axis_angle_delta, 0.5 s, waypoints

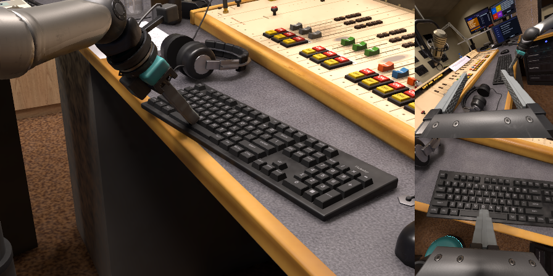R 371 -272 31, 61 12 -79, 18 -98 -1, 0. L 341 84 234, 48 -87 -11, -85 -44 -29, 80. Camera 43 -1036 390, 38 82 -43, 90 -43 -1

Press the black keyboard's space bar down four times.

right position: 0.0 0.0 0.0; rotation: -0.59 0.79 -0.15 0.3; gripper: 0.0
left position: 0.0 0.0 0.0
